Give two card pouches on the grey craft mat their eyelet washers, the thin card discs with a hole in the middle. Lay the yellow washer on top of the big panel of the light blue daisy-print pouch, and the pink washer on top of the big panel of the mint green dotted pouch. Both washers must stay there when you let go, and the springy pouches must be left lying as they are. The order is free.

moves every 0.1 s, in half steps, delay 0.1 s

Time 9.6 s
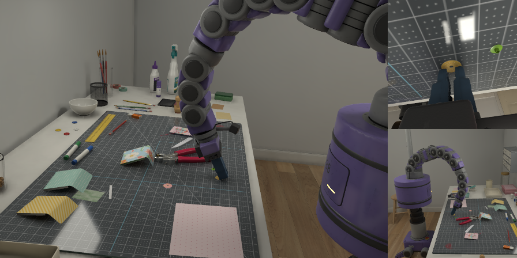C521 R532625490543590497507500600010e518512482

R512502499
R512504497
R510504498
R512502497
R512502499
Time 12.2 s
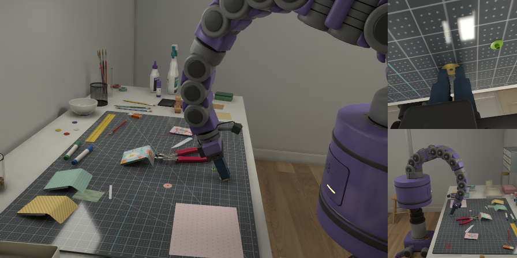C521 R534625490543590497507500600010e519511482

R514502498
R514502498
R513502500
R512502499
R512502497
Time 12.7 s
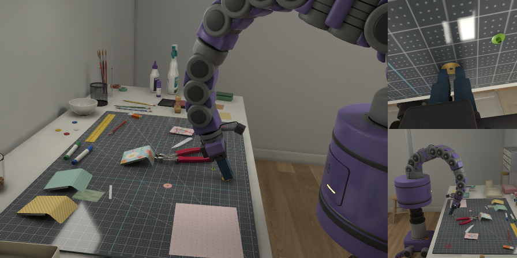C521 R536625490543590497507500600010e520511483

R512504497
R512502497
R512502497
R512504497
R512504499
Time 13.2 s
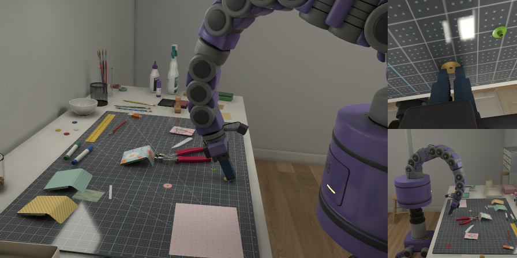C521 R537625490543590497507500600010e521511483

R512502497
R512502497
R512502499
R512502499
R512502499
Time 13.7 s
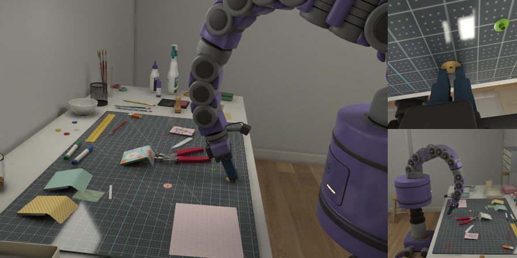C521 R539625490543590497507500600010e522511484

R512502499
R512502499
R512502499
R512502499
R512502499
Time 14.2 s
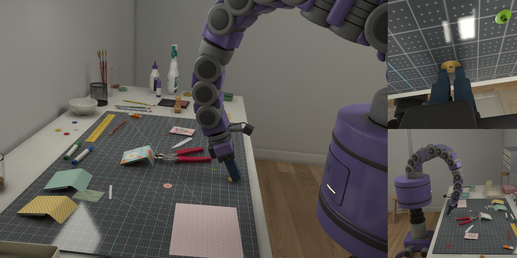C521 R542625490543590497507500600010e523510484

R512502499
R511502501
R511502501
R512502499
R512502499
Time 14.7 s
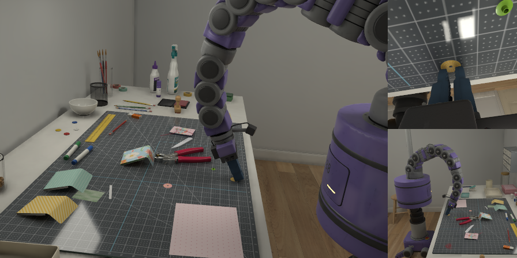C521 R544625490543590497507500600010e524510485

R512502499
R512502499
R512502497
R511502496
R510502498
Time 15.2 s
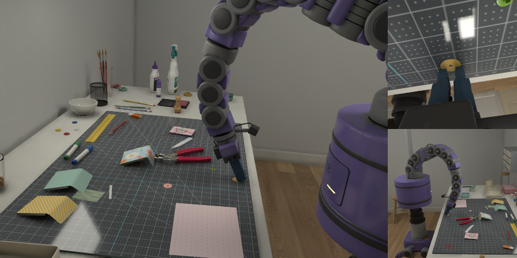C521 R546625489544590497507500600010e525510485

R512502499
R512502499
R512502499
R510502498
R510502498
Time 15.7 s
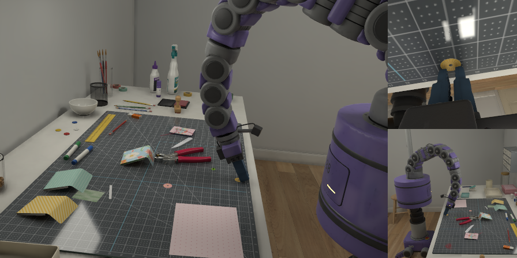C521 R548625489544590496507500600010e526510485

R509502500
hold
hold
hold
R503496499
